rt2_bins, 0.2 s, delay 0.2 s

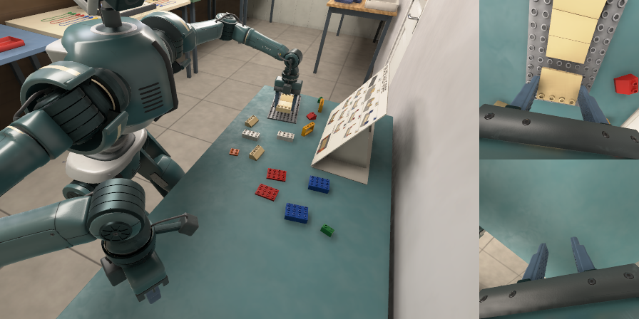R 270 -421 151, 0 0 -100, 77 -64 0, 39. L 450 468 44, 0 -2 -100, 100 -8 0, 63. Base. Camera 445 -595 632, -12 74 -66, 98 21 5

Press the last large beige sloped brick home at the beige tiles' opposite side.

0 128 128 128 128 128 128 165 128 128 128 128 128 128 129 128 128 128
